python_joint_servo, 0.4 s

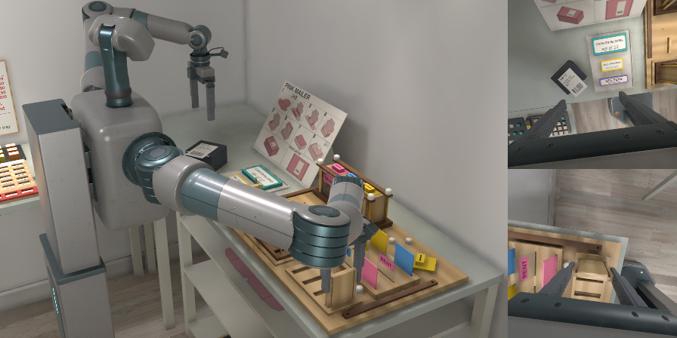R joints 100 73 -113 124 -95 77 -39, 460 -405 93, 0 0 -100, -100 0 0, 83. L joints -22 115 24 120 110 -78 38, 456 444 269, 0 0 -100, 0 -100 0, 128. Torso joints 703. Base. Camera -305 -1423 1040, 41 80 -45, 89 -46 -1
right.servo_j([1.738, 1.267, -1.968, 2.158, -1.662, 1.346, -0.682])
right.gripper.move(0.083)
left.servo_j([-0.385, 2.007, 0.413, 2.089, 1.922, -1.368, 0.655])
left.gripper.move(0.128)
torso.move(0.703)
base.move(0.000, 0.000, 0.000)

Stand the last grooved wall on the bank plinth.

right.servo_j([1.769, 1.272, -1.947, 2.166, -1.629, 1.384, -0.685])
right.gripper.move(0.073)
left.servo_j([-0.384, 2.006, 0.413, 2.090, 1.921, -1.368, 0.656])
